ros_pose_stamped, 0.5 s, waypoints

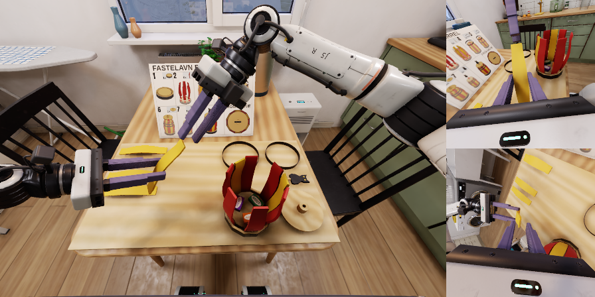R 441 79 254, -30 59 -75, 33 -67 -66, 30. L 398 169 172, 41 -82 -39, -90 -44 0, 38. Base. Head 0 49. Camera 148 0 538, 66 0 -75, 0 -100 0
right_pose: {position: {x: 0.4409, y: 0.0793, z: 0.2540}, orientation: {x: -0.911, y: -0.210, z: 0.083, w: 0.344}}
right_gripper: {position: 0.0299}
left_pose: {position: {x: 0.3984, y: 0.1694, z: 0.1719}, orientation: {x: 0.708, y: -0.441, z: 0.469, w: 0.291}}
left_gripper: {position: 0.0376}
base: {forward: 0.0000, left: 0.0000, turn_left: 0.000}
head: {pan: -0.002, tilt: 0.850}

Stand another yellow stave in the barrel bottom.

right_pose: {position: {x: 0.4320, y: 0.1018, z: 0.2326}, orientation: {x: -0.910, y: -0.214, z: 0.079, w: 0.347}}
left_pose: {position: {x: 0.3986, y: 0.1675, z: 0.1738}, orientation: {x: 0.706, y: -0.436, z: 0.475, w: 0.293}}
left_gripper: {position: 0.0002}
base: {forward: -0.0002, left: 0.0000, turn_left: 0.000}
head: {pan: -0.005, tilt: 0.850}
